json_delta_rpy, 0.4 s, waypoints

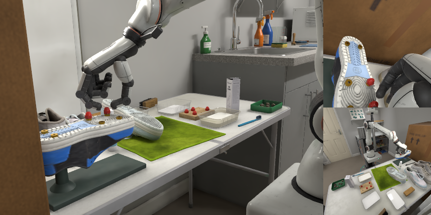R 549 271 865, 2 2 -100, 57 82 3, 8, tips 25 45 155, 25 88 157, 9 61 105, -14 57 93, -30 55 84. Base. Camera -112 767 1072, 66 -71 -24, -74 -67 -3

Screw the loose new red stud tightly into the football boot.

{"arm": {"position": {"x": 0.0, "y": 2.3, "z": -0.4}, "rotation": {"roll": 0.7, "pitch": 0.6, "yaw": 31.6}, "thumb": {"thumb_x": -0.1, "thumb_y": 0.2, "thumb_z": 0.0}, "index": {"index_x": -0.4, "index_y": 0.3, "index_z": 0.6}, "middle": {"middle_x": -0.2, "middle_y": 0.6, "middle_z": -0.2}, "ring": {"ring_x": -0.1, "ring_y": 0.1, "ring_z": 0.0}, "little": {"little_x": 0.4, "little_y": -0.1, "little_z": 0.0}}, "base": {"forward": 0.1, "left": 0.0, "turn_left": 0.0}}
